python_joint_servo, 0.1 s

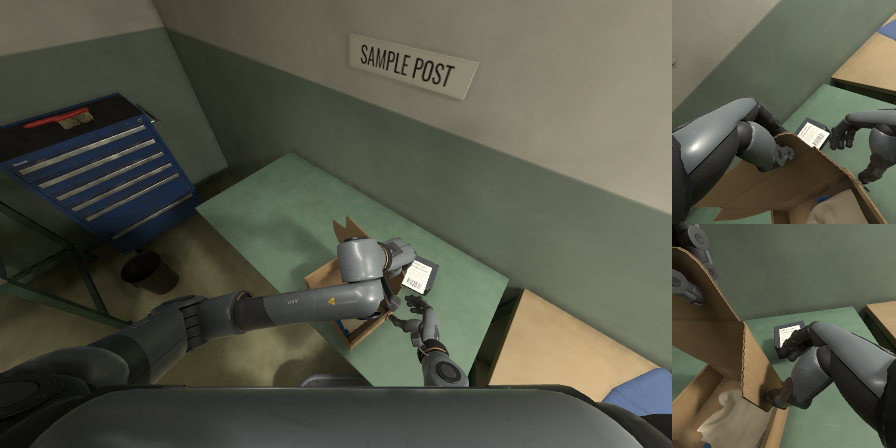R joints -46 33 -30 116 -69 -29 156, 326 -190 177, 55 50 -67, 63 -78 -7, 58, tips 16 10 123, 27 84 125, 6 84 125, -16 84 121. L joints 30 21 -70 120 10 -68 35, 384 -155 309, 9 -11 -99, -58 80 -14, 0, tips 17 -37 123, 24 -51 124, 6 -52 123, -13 -52 121. Torso joints 887. Base. Head 0 52. Camera 125 0 835, 61 0 -79, 0 -100 0
right.servo_j([-0.811, 0.576, -0.531, 2.016, -1.204, -0.507, 2.722])
right.gripper.move(0.058)
right.move_thumb(0.016, 0.010, 0.123)
right.move_index(0.027, 0.084, 0.125)
right.move_middle(0.006, 0.084, 0.125)
right.move_ring(-0.016, 0.084, 0.121)
left.servo_j([0.521, 0.358, -1.217, 2.089, 0.182, -1.184, 0.619])
left.gripper.move(0.000)
left.move_thumb(0.017, -0.037, 0.123)
left.move_index(0.024, -0.051, 0.124)
left.move_middle(0.006, -0.052, 0.123)
left.move_ring(-0.013, -0.052, 0.121)
torso.move(0.887)
base.move(0.000, 0.000, 0.000)
head.move(0.001, 0.909)

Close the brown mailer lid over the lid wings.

right.servo_j([-0.790, 0.557, -0.550, 2.012, -1.184, -0.525, 2.688])
right.move_thumb(0.017, 0.010, 0.123)
right.move_index(0.027, 0.085, 0.125)
right.move_middle(0.006, 0.085, 0.125)
right.move_ring(-0.016, 0.085, 0.121)
left.servo_j([0.520, 0.358, -1.217, 2.088, 0.179, -1.185, 0.621])
left.move_thumb(0.019, -0.055, 0.116)
left.move_index(0.023, -0.041, 0.120)
left.move_middle(0.006, -0.049, 0.122)
left.move_ring(-0.013, -0.048, 0.120)
